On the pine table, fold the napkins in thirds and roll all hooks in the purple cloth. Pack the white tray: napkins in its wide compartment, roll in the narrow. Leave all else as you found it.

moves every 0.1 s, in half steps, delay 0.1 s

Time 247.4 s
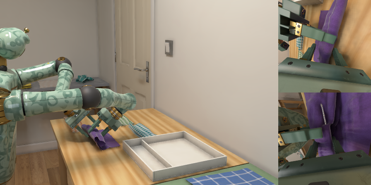C512 R447616571429568481563573527046e452560521 L446616583564575516431565470058e399545638

L511516504
hold
L502500499
L499498498
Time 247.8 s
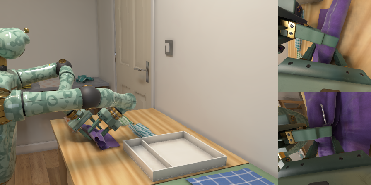C512 R447616571429568481563573527046e452560521 L448618583564575516431565470058e399547638

hold
hold
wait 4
L500498500500500500495
hold
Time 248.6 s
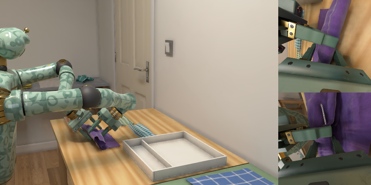C512 R447616571429568481563573527046e452560521 L448618583564575516431566470054e399547638

L499498498500500500495
hold
L499500498500500500495
hold
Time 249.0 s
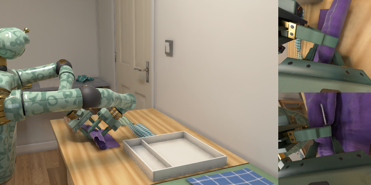C512 R447616571429568481563573527046e452560521 L448618583564575516431565470043e399547638

L498498501500500500495
L498498501
L500498500500500500495
hold
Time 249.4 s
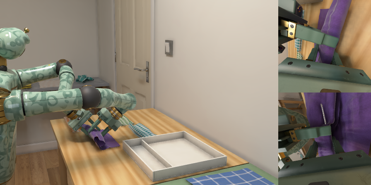C512 R447616571429568481563573527046e452560521 L448618583564575516431565470035e399547638

L499500498500500500495
hold
L499500498500500500495
hold
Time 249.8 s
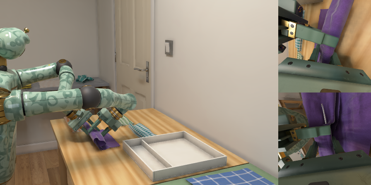C512 R447616571429568481562573527047e452560521 L448618583565574517431566470030e399547638

L499500498500500503495
hold
L499500498500500503495
hold
